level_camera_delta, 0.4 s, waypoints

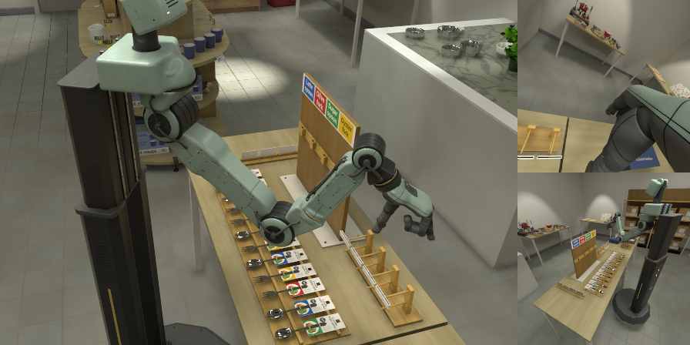R 387 821 978, 0 100 0, 99 0 -17, 81, tips 20 -13 147, 20 121 150, 8 53 90, -14 49 80. Base. Camera 1201, 1 55 83, 100 -2 0

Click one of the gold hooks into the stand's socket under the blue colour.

R499507508498495498491t500506501i500495500m500500500r500500500 B500500500
